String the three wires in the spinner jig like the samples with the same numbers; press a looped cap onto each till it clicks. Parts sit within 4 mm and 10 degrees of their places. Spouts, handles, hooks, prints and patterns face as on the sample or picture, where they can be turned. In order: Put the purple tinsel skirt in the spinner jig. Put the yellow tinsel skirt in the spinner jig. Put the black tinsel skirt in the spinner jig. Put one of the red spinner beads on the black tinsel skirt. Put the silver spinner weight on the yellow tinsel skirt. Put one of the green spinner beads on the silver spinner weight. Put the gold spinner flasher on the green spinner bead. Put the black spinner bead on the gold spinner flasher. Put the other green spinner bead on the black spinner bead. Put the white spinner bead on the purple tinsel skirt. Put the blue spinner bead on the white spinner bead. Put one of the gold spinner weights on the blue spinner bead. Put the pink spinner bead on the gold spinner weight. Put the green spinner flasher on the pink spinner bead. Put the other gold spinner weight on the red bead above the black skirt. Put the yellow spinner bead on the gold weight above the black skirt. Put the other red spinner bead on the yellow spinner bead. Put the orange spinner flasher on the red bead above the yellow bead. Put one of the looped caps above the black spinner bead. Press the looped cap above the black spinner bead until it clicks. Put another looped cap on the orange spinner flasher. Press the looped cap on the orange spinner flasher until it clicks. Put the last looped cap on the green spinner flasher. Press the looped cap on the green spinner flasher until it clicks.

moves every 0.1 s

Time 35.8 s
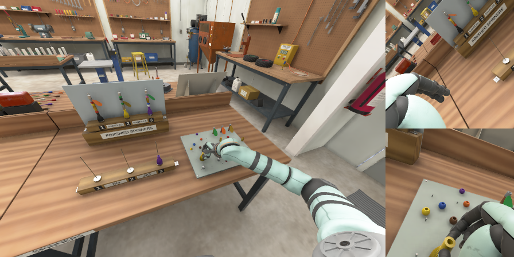C539 R519630355458591500500500600003t515526590i516548592m506537556e602595292 L386558248500600500534500406081t513510603i518411604m503410605e380550163 E480532

R500490500
R501480499m500500498
R500470499
R493463497500498500500
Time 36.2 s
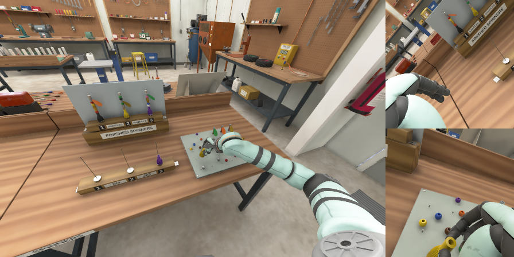C539 R519620355458591500500500600003t515527590i516548592m506537554e602591294 L386558248500600500534500406081t513510603i518411604m503410605e380550163 E480532

R483459494500496500500m500501499
R474459492500495500500
R466462490500494499500
R463464489500493499500
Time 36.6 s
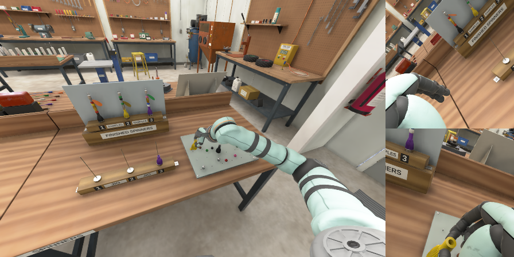C539 R506603351459591496492500600003t515527590i516548592m505538553e596585304 L386558248500600500534500406081t513510603i518411604m503410605e380550163 E480532

R463464488500492500500
R463465488500492500500
R463465488500493500500
R462467488500493500500
